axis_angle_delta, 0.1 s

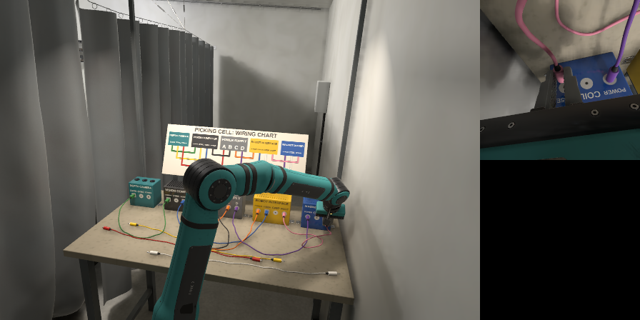R 538 -585 69, 49 -10 -87, 19 98 0, 12. Base. Camera -642 -194 721, 95 -1 -31, 0 -100 3

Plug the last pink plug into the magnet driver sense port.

position: 0.5 -0.1 0.0; gripper: 0.0
